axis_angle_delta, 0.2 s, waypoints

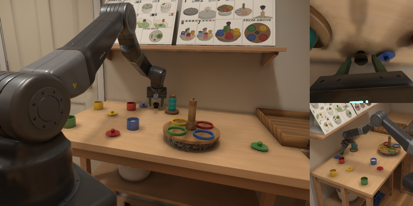R 804 276 885, 40 34 -85, -64 77 0, 58. Base. Camera -36 -376 1168, 76 60 -25, 62 -78 3

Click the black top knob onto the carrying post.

position: 0.0 0.0 0.0; rotation: 0.68 -0.74 0.01 0.4; gripper: 2.5
base: 0.0 0.0 0.0
